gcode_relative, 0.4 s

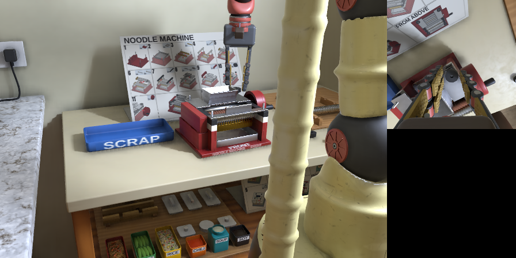R 615 -46 139, -1 1 -100, -40 -92 0, 34. Camera -359 430 432, 87 -30 -38, -32 -95 0

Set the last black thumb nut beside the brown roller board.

G91 G1 X0.0 Y-0.2 Z0.4 A-0.6 B0.1 C-48.1 S34.2
